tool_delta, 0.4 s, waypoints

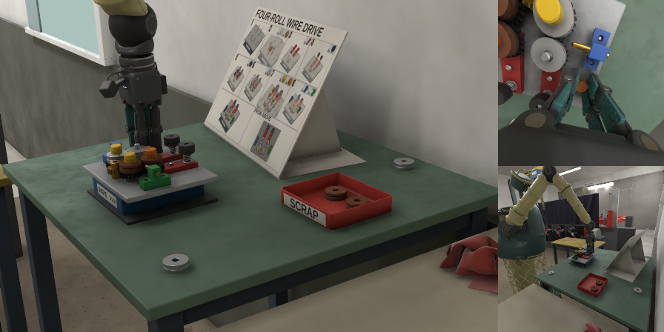R -218 446 1399, 1 100 0, -52 0 85, 17. Base. Camera 1379, -2 34 94, 100 5 0

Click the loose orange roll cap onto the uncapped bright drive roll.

R509488458500500500496 B500500500
